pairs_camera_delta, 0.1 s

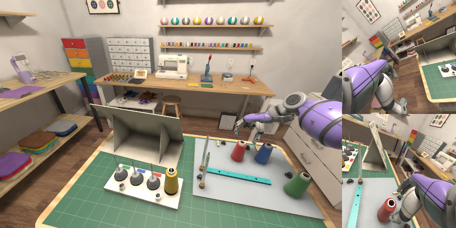R 336 101 613, -13 89 44, -65 -41 64, 60, tips 15 9 125, 23 84 126, 7 85 126, -10 40 66. L -471 25 182, 0 84 54, 20 53 -83, 40, tips 15 -9 116, 15 -84 116, 7 -43 74, -10 -40 66. Base. Camera 560, 0 -84 -54

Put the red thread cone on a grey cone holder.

R: position x=-2 y=+5 z=+1 grip=+1 thumb thumb_x=+0 thumb_y=+0 thumb_z=+0 index index_x=+0 index_y=+0 index_z=+0 middle middle_x=+0 middle_y=+0 middle_z=+0 ring ring_x=+0 ring_y=+0 ring_z=+0 | L: position x=+0 y=+0 z=+0 grip=-1 thumb thumb_x=+0 thumb_y=+0 thumb_z=-1 index index_x=+0 index_y=+0 index_z=+0 middle middle_x=+0 middle_y=+0 middle_z=+0 ring ring_x=+0 ring_y=+0 ring_z=-1 | base forward=+0 left=+0 turn_left=+0.0
